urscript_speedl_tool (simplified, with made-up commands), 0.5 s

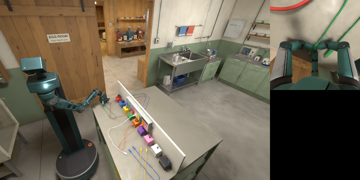R -378 1085 1257, 0 100 0, -83 0 -57, 17, tips 0 -17 137, 14 8 137, -14 8 137. Base. Camera 1943, 2 56 83, 100 -3 0

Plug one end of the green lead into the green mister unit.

speedl(in_tool([0.000, 0.000, 0.000, 0.00, 0.00, 0.00]), a=5)
rq_move(254)
set_thumb([0.000, 0.009, -0.005])
set_index([-0.008, -0.006, -0.004])
set_middle([0.007, -0.005, -0.003])
set_base([0.000, 0.000, 0.000])
